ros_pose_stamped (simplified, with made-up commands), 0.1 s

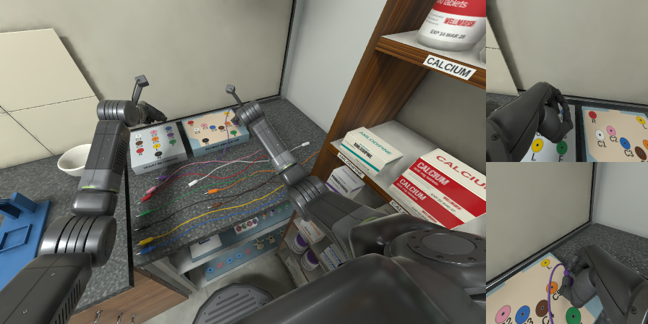R 702 -252 69, 57 36 -74, 54 -84 2, 2, tips 17 34 106, 18 58 108, 6 45 63, -10 42 57, -22 42 51. L 724 23 129, 27 -63 -73, -92 -39 0, 0, tips 17 -40 106, 20 -52 108, 6 -44 68, -10 -41 61, -21 -40 55. Base. Camera 72 -30 538, 62 -25 -75, -37 -93 0
right_pose: {position: {x: 0.7018, y: -0.2515, z: 0.0693}, orientation: {x: -0.893, y: -0.268, z: -0.348, w: 0.094}}
right_gripper: {position: 0.0021}
right_thumb: {thumb_x: 0.0173, thumb_y: 0.0340, thumb_z: 0.1059}
right_index: {index_x: 0.0185, index_y: 0.0578, index_z: 0.1083}
right_middle: {middle_x: 0.0064, middle_y: 0.0445, middle_z: 0.0630}
right_ring: {ring_x: -0.0100, ring_y: 0.0424, ring_z: 0.0566}
right_little: {little_x: -0.0221, little_y: 0.0420, little_z: 0.0509}
left_pose: {position: {x: 0.7243, y: 0.0231, z: 0.1293}, orientation: {x: 0.777, y: -0.512, z: 0.305, w: 0.201}}
left_gripper: {position: 0.0000}
left_thumb: {thumb_x: 0.0173, thumb_y: -0.0403, thumb_z: 0.1058}
left_index: {index_x: 0.0196, index_y: -0.0520, index_z: 0.1076}
left_middle: {middle_x: 0.0063, middle_y: -0.0438, middle_z: 0.0684}
left_ring: {ring_x: -0.0098, ring_y: -0.0409, ring_z: 0.0610}
left_little: {little_x: -0.0212, little_y: -0.0399, little_z: 0.0553}
base: {forward: 0.0000, left: 0.0000, turn_left: 0.000}

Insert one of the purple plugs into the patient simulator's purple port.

right_pose: {position: {x: 0.7019, y: -0.2516, z: 0.0657}, orientation: {x: -0.893, y: -0.268, z: -0.348, w: 0.095}}
right_gripper: {position: 0.0000}
right_thumb: {thumb_x: 0.0172, thumb_y: 0.0362, thumb_z: 0.1048}
right_index: {index_x: 0.0194, index_y: 0.0528, index_z: 0.1054}
right_middle: {middle_x: 0.0064, middle_y: 0.0441, middle_z: 0.0632}
right_ring: {ring_x: -0.0101, ring_y: 0.0424, ring_z: 0.0567}
right_little: {little_x: -0.0216, little_y: 0.0417, little_z: 0.0507}
left_pose: {position: {x: 0.7243, y: 0.0230, z: 0.1293}, orientation: {x: 0.777, y: -0.512, z: 0.305, w: 0.201}}
left_thumb: {thumb_x: 0.0175, thumb_y: -0.0419, thumb_z: 0.1050}
left_index: {index_x: 0.0192, index_y: -0.0504, index_z: 0.1069}
left_middle: {middle_x: 0.0063, middle_y: -0.0438, middle_z: 0.0689}
left_ring: {ring_x: -0.0099, ring_y: -0.0411, ring_z: 0.0616}
left_little: {little_x: -0.0213, little_y: -0.0399, little_z: 0.0560}
base: {forward: -0.0002, left: 0.0000, turn_left: 0.000}
